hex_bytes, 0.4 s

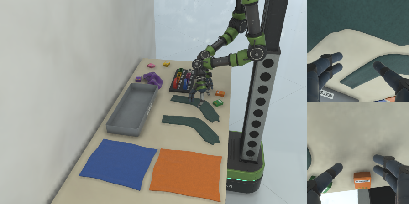R 346 1054 1710, 29 95 -11, 34 0 94, 57, tips 0 -38 145, 12 37 147, -12 37 146. L 220 1014 1500, -28 95 -14, 47 0 -88, 57, tips 0 38 145, 12 -37 147, -12 -37 146. Base. Camera 1080, -2 55 83, 100 4 0

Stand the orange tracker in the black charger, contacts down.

65783A89580B80E8248B48008008008008008008008008008008008008008008008B1800800800800800800800800800800800800
